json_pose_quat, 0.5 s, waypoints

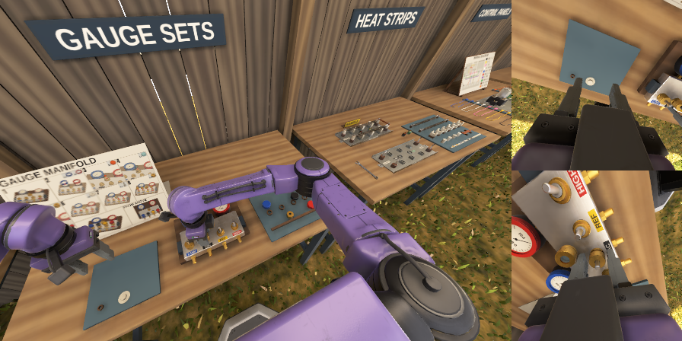R 419 32 67, 0 0 -100, -97 25 0, 36. L 427 305 143, 0 0 -100, 19 -98 0, 50. Base. Camera 124 -32 645, 64 -28 -72, -40 -92 0
{"right": {"position": [0.419, 0.032, 0.067], "rotation": [0.001, 0.614, -0.789, 0.002], "gripper": 0.036}, "left": {"position": [0.427, 0.305, 0.143], "rotation": [0.002, -0.995, -0.098, 0.001], "gripper": 0.050}, "base": [0.000, 0.000, 0.000]}

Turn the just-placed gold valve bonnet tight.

{"right": {"position": [0.419, 0.032, 0.068], "rotation": [0.002, 0.593, -0.805, 0.000], "gripper": 0.000}}
